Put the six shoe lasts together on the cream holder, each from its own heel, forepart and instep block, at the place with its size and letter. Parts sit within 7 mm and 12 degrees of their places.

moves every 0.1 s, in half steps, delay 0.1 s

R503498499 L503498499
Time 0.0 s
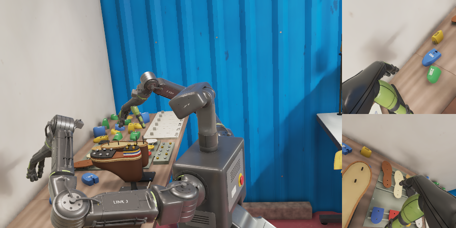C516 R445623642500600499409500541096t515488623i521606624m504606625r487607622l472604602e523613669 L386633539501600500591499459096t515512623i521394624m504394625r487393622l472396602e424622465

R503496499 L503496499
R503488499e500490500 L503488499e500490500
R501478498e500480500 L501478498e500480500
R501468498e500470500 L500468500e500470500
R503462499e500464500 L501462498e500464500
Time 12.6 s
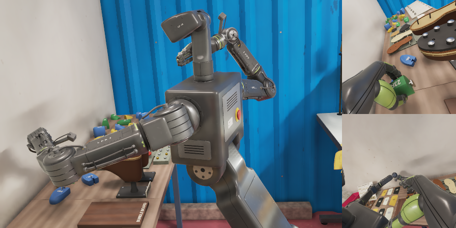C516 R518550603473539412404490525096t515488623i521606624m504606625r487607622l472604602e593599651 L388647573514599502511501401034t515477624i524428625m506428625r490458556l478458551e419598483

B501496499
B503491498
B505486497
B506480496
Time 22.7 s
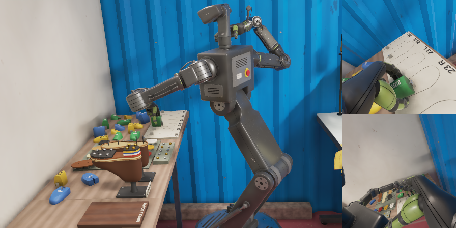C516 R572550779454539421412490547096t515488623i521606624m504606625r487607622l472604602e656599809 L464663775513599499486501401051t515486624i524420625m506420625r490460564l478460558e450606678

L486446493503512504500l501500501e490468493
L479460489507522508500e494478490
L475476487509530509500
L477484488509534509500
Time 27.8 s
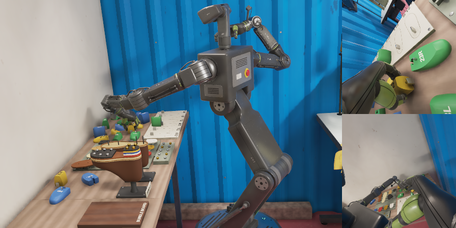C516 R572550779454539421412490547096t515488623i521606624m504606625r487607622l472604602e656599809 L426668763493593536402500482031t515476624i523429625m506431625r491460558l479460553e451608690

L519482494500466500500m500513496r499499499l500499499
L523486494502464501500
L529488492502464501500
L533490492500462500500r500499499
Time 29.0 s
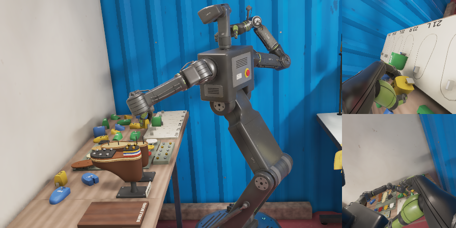C516 R572550779454539421412490547096t515488623i521606624m504606625r487607622l472604602e656599809 L448661758469593520444499417031t515476624i523429625m506431625r490458556l478458551e454604656

L537494494500462500500
L537494494500462500500
L534494495503462499500
L530494495503466499500
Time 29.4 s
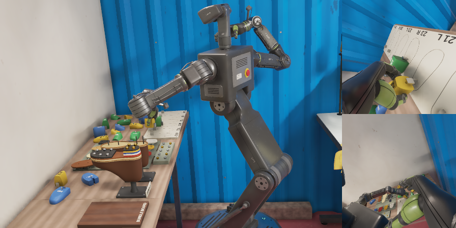C516 R572550779454539421412490547096t515488623i521606624m504606625r487607622l472604602e656599809 L457660756465593511469499405031t515476624i523429625m506431625r490458556l478458551e455607654

L525496495500472500500
L513496497500484500500
L504498500500494500500
hold
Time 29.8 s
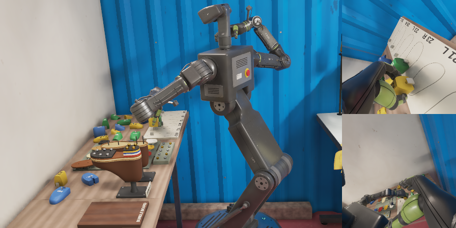C516 R572550779454539421412490547096t515488623i521606624m504606625r487607622l472604602e656599809 L462659755464593505488500401031t515476624i523429625m506431625r490458556l478458551e457612656

hold
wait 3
L498500499
hold
hold
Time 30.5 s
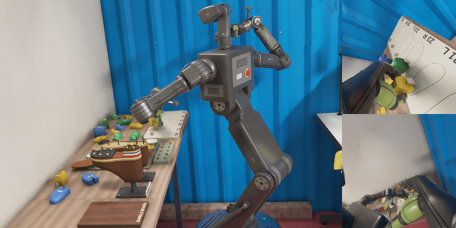C516 R572550779454539421412490547096t515488623i521606624m504606625r487607622l472604602e656599809 L462659755464593504489500401031t515476624i523429625m506431625r490458556l478458551e457612656

hold
L501500498
L501506498
L503510499
L503510499e498498499
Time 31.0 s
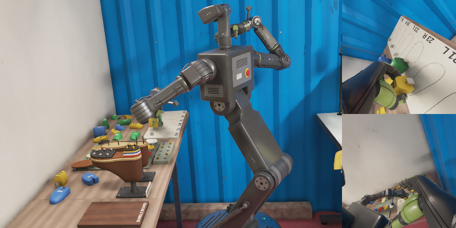C516 R572550779454539421412490547096t515488623i521606624m504606625r487607622l472604602e656599809 L462660755464593504489500401031t515476624i523429625m506431625r490458556l478458551e457613656

L501510498
L499508497
L501510498
L500510500
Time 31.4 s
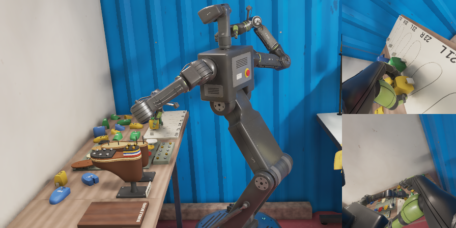C516 R572550779454539421412490547096t515488623i521606624m504606625r487607622l472604602e656599809 L462663755464593504489500401031t515476624i523429625m506431625r490458556l478458551e457613656

L500510500
L499510497
L499510497
Lt502473492m499514495
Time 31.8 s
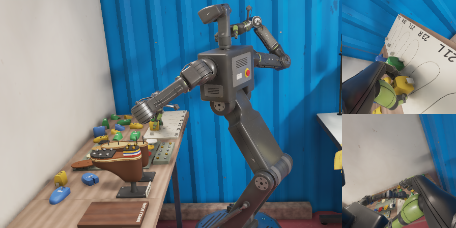C516 R572550779454539421412490547096t515488623i521606624m504606625r487607622l472604602e656599809 L462665755464593504489500401031t515476624i523429625m506431625r490458556l478458551e458614656

hold
L500502500
hold
Lt502476493i499513497m500511496
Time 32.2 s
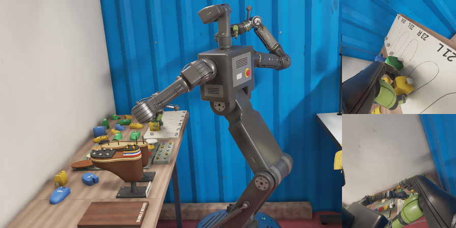C516 R572550779454539421412490547096t515488623i521606624m504606625r487607622l472604602e656599809 L462666755464593504489500401031t514476624i523430625m506431625r490458556l478458551e458614656

Lt501490498i500505499m500505499
L498500499t500501500i500499500m500499500
Lt500503500i500497500m500497500
L496498498t500504500i500495500m500495500
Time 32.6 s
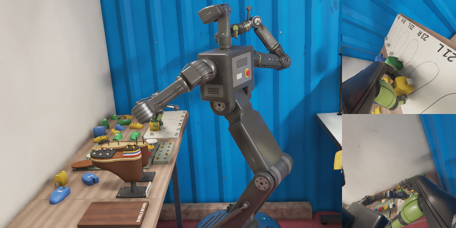C516 R572550779454539421412490547096t515488623i521606624m504606625r487607622l472604602e656599809 L463666755464593504489500401034t514478624i523429625m506430625r490458556l478458551e458614656

L485484499t501513500i500486500m500486500r500500503l500501501
L469468500502498501500t501511500i500489500m500488500r500501504l500502505
L440468499500494500500t501507500i500494500m500493500r500503504
L413474499500494500500r500501505
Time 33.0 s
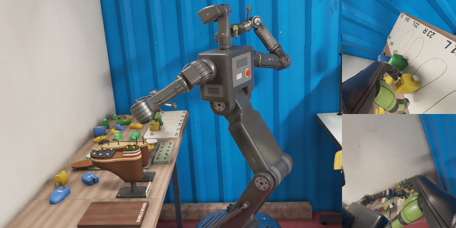C516 R572550779454539421412490547096t515488623i521606624m504606625r487607622l472604602e656599809 L458662755463593504490500401057t515489624i523417625m506417625r490458559l478460554e457612656

L401478501500494500500
L396480501500494500500r500500504l501500502
L396484501500494500500r500500502
L396484501500494500500r500500502
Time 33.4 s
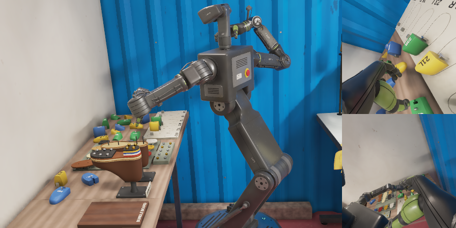C516 R572550779454539421412490547096t515488623i521606624m504606625r487607622l472604602e656599809 L436658756463593502495500400058t515490624i523417626m506417625r490460564l479461557e455606656

L398484502500494500500l500500502
L398484502500494500500r500500501
L398484502500492500500
L399484501501492503500
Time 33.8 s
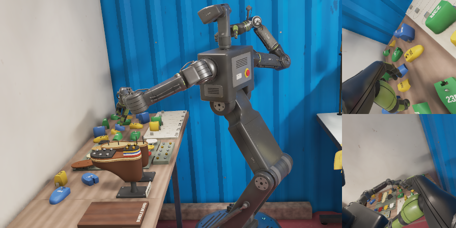C516 R572550779454539421412490547096t515488623i521606624m504606625r487607622l472604602e656599809 L413655756464593500500499400058t515490624i523417626m506417625r490459566l479461559e452603660

L399486501501494503500
L401486501500494500500
L412486501500494500500
L430488501499494502500
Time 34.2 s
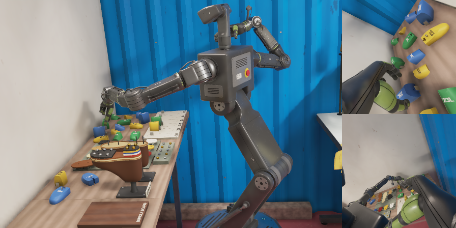C516 R572550779454539421412490547096t515488623i521606624m504606625r487607622l472604602e656599809 L391652757464593498505500400058t515490624i523417626m506417625r490459566l479461559e449602670

L458492499
hold
hold
hold
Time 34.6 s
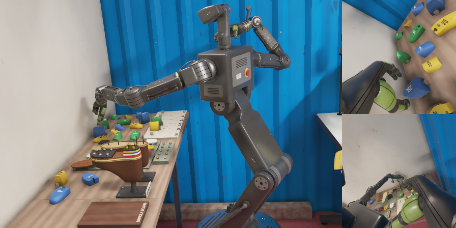C516 R572550779454539421412491547096t515488623i521606624m504606625r487607622l472604602e656599809 L383651757463593497507499400058t515490624i523417626m506417625r490459566l479461559e449601677

hold
hold
L502518496500498500500e501502498
L503538495e503510499
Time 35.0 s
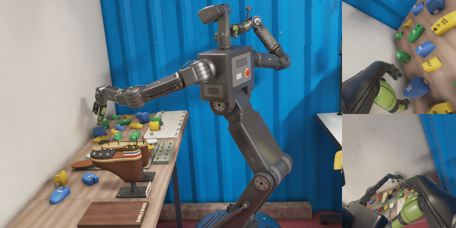C516 R572550779454539421412490547096t515488623i521606624m504606625r487607622l472604602e656599809 L383651757463593497507499400058t515490624i523417626m506417625r490459566l479461559e449601677

L503546495502498501500
L502546496
L501544498
L501542498
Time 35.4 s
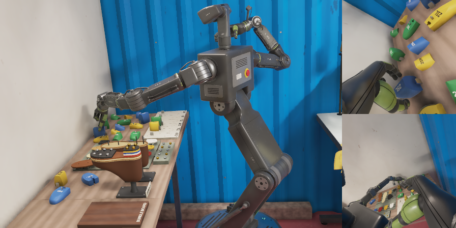C516 R572550779454539421412490547096t515488623i521606624m504606625r487607622l472604602e656599809 L384662756463593497508500400058t515490624i523417626m506417625r490459566l479461559e450605677

L503526499
hold
hold
hold
hold
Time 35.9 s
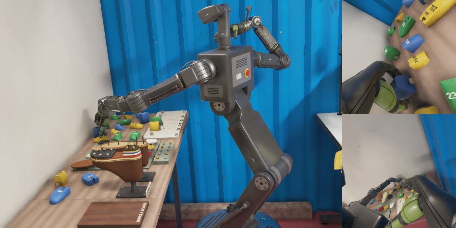C516 R572550779454539421412490547096t515488623i521606624m504606625r487607622l472604602e656599809 L384667756462593497508500400058t515490624i523417626m506417625r490459566l479461559e451607679

hold
L501496498
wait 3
Lt500488500i500512500m500512500
hold
Lt500489500i500512500m500512500
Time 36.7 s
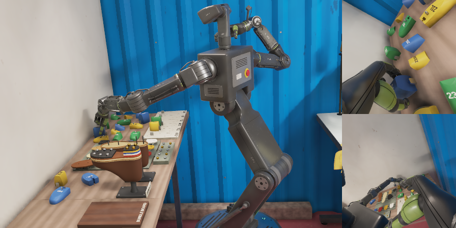C516 R572550779454539421412490547096t515488623i521606624m504606625r487607622l472604602e656599809 L384666756462593497508500400046t515484625i524423626m506423626r490459566l479461559e450607679

Lt500502500i500499500
Lt501491498i499505498m500504498r500500499l500500499
L502498496t502478495i499510498m500507497r500500497l500500497
Lt503469491i499515496m500511495l501500497
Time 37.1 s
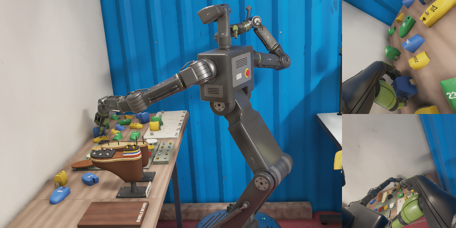C516 R572550779454539421412490547096t515488623i521606624m504606625r487607622l472604602e656599809 L384666756462593497508500400039t515482624i523427625m506429625r490459565l478461559e450607679

Lt502472492r500500497
Lt502471492i498516496m499514495r500500497l501499498
Ll501499498
Lr500500497l500500498
Lr500500497l500500498
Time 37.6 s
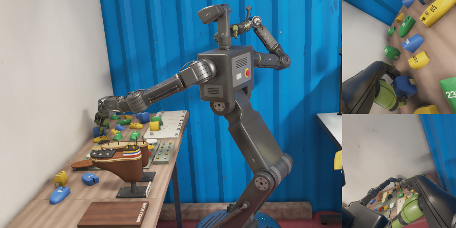C516 R572550779454539421412490547096t515488623i521606624m504606625r487607622l472604602e656599809 L384666756463593497508500400037t515480624i523427625m506429625r490460561l479460555e450607678

hold
L501482498t503471492m500513496r500499497l500499498
L503456499
L516436513500500500500
L539430533500502500500r499499499l500499499
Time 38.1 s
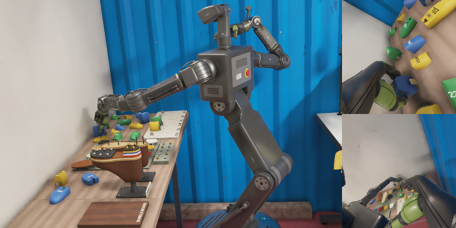C516 R572550779454539421412491547096t515488623i521606624m504606625r487607622l472604602e656599809 L384662756462593497508500400037t515480624i523427625m506429625r490459557l479459552e450606677

L558440549500504500500
L569460559500504500500e495484513
L574478566500504500500e497490523
L575486569500504500500
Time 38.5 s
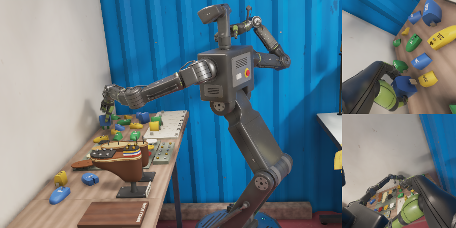C516 R572550779454539421412490547096t515488623i521606624m504606625r487607622l472604602e656599809 L395651766463593497506500400037t515480624i523427625m506429625r490458556l478458551e449601678

L578492568500506500500
L578490568
L578490566500504500500
L578490566503506499500
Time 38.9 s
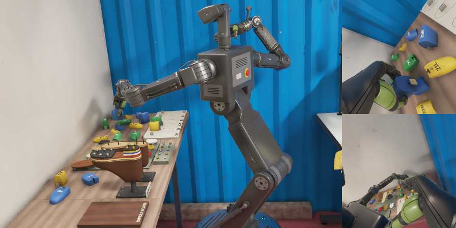C516 R572550779454539421412490547096t515488623i521606624m504606625r487607622l472604602e656599809 L411649781462593498503499400037t515480624i523427625m506429625r490458556l478458551e449602686

L577492566503506499500
L577492566500504500500e510496556
L576490567500504500500
L576490567500506500500
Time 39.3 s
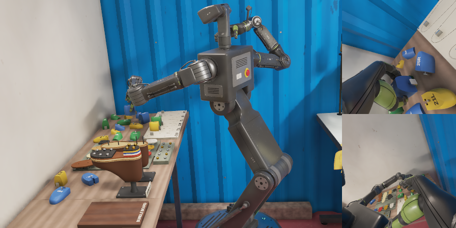C516 R572550779454539421412490547096t515488623i521606624m504606625r487607622l472604602e656599809 L428648797463593500499500400037t515480624i523427625m506429625r490458556l478458551e451603697

L577492566500506500500
L577490566502504501500
L577490566502504501500
L577492566502506501500
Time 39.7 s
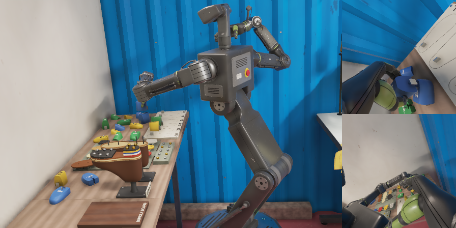C516 R572550779454539421412490547096t515488623i521606624m504606625r487607622l472604602e656599809 L445646812463593502495500400037t515480624i523427625m506429625r490458556l478458551e456603711

L575494565500506500500
L575496565500504500500
L575508565502504501500e549492567
L572526561502506501500e549484563
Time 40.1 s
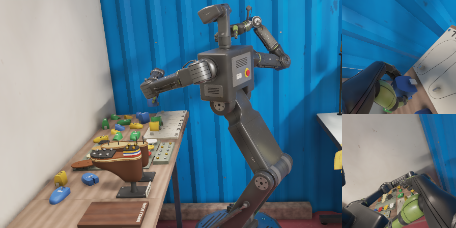C516 R572550779454539421412490547096t515488623i521606624m504606625r487607622l472604602e656599809 L461646827463593503491500400037t515480624i523427625m506429625r490458556l478458551e465603727

L557540547e542480550
L532546525e531496531
L512538508e520510514
L503518499
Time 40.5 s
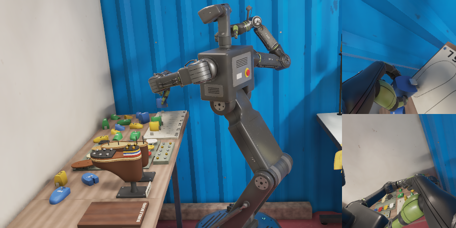C516 R572550780454539421412490547096t515488623i521606624m504606625r487607622l472604602e656599809 L473654838462592504489500401037t515480624i523427625m506429625r490458556l478458551e473600737

hold
hold
hold
L501498498
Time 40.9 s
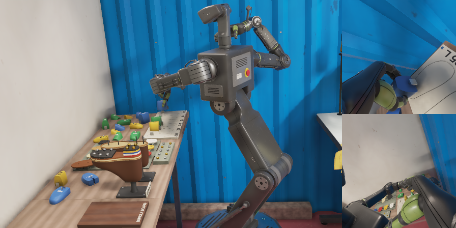C516 R572550779454539421412490547096t515488623i521606624m504606625r487607622l472604602e656599810 L473657838462593505489500401037t515480624i523427625m506429625r490458556l478458551e474601738

L499504497
L500508496500502500500
L498508495
L498508495
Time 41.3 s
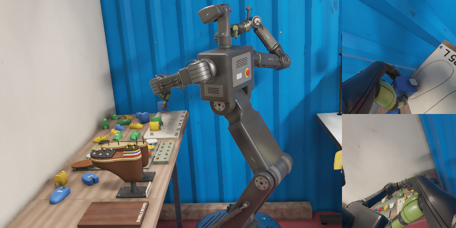C516 R572550779454539421412490547096t515488623i521606624m504606625r487607622l472604602e656599809 L473658838462593505488500401037t515480624i523427625m506429625r490458556l478458551e475602738

L500508496
L502508496
L502508496
L501508498
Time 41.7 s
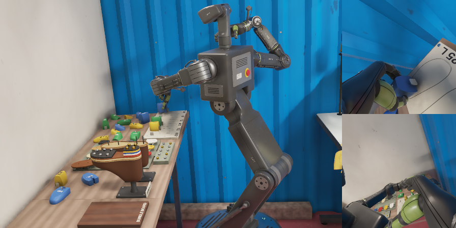C516 R572550779454539421412490547096t515488623i521606624m504606625r487607622l472604602e656599809 L473661838463593505488500401037t515480624i523427625m506429625r490458556l478458551e475603737

L501508498
L501508498
hold
L502500496
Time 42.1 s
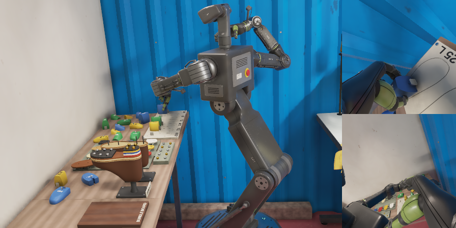C516 R572550779454539421412490547096t515488623i521606624m504606625r487607622l472604602e656599809 L473663838462593505488500401037t515481624i523427625m506429625r490458556l478458551e476605737

hold
L499498497
L499498497
Lt503474493i499514497m499512496r500499500
Lt501488498i500506499m500506498
Lt500501500i500499500m500499500r500501500
Lt500503500i500497500m500497500r500501500
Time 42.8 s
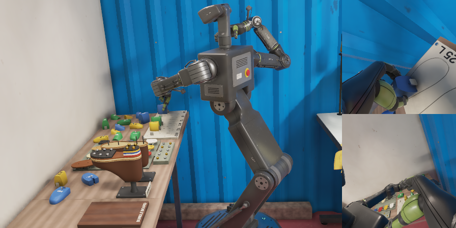C516 R572550779454539421412490547096t515488623i521606624m504606625r487607622l472604602e656599809 L473663838462593505488500401038t515481624i524427625m506429625r490458556l478458551e476605738

Lt500504500i500495500m500496500
Lt500510500i500489500m500488500r500501502l500501501
Lt500508500i500492500m500490500r500501506l500501503
Lt500504500l500501503
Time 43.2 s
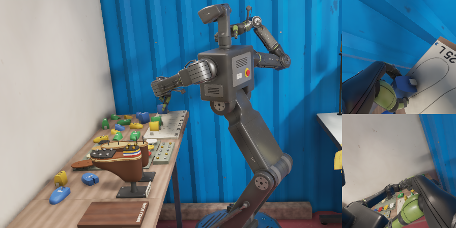C516 R572550779454539421412490547096t515488623i521606624m504606625r487607622l472604602e656599809 L473663838462593505488500401049t515486624i524421625m506423625r490459557l478458551e476605738

Ll501502506
Lr500500502l500501503
L499496497r500500502l500500503
L500478496r500500502l500500502
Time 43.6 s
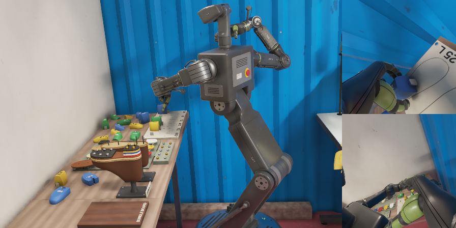C516 R572550779454539421412490547096t515488623i521606624m504606625r487607622l472604602e656599809 L473663838462593505488500401059t515490624i524416625m506416625r490460562l478461557e476605737

L500456496r500500502
L485440481499500497500r500500502
L466434461498500495500l501500501
L449446441499500493500e441474448
